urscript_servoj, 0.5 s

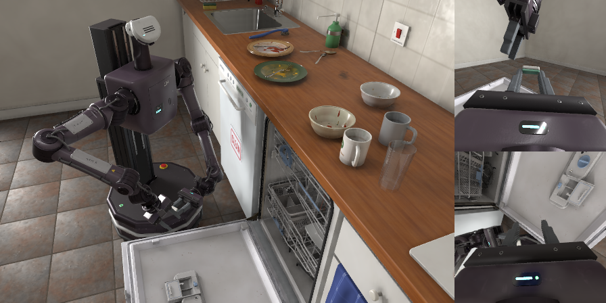R joints 62 97 -90 119 -38 4 -56, 394 -344 295, 33 36 -87, -19 -88 -44, 46. L joints 23 -2 -55 55 -49 31 -4, 346 -260 264, -13 -99 8, -99 13 -1, 33. Torso joints 397. Camera 1044 -1098 1352, -38 71 -59, 88 47 0
servoj([1.0825, 1.6966, -1.5730, 2.0706, -0.6560, 0.0775, -0.9859]) # right
rq_move(148) # right
servoj([0.3982, -0.0322, -0.9531, 0.9567, -0.8526, 0.5366, -0.0674]) # left
rq_move(179) # left
set_torso([0.397])

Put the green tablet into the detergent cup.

servoj([1.1648, 1.8477, -1.6193, 2.2321, -0.6679, 0.1489, -0.9693]) # right
servoj([0.4304, -0.1135, -0.9520, 0.7832, -0.8667, 0.6706, -0.0224]) # left
rq_move(255) # left
set_torso([0.395])
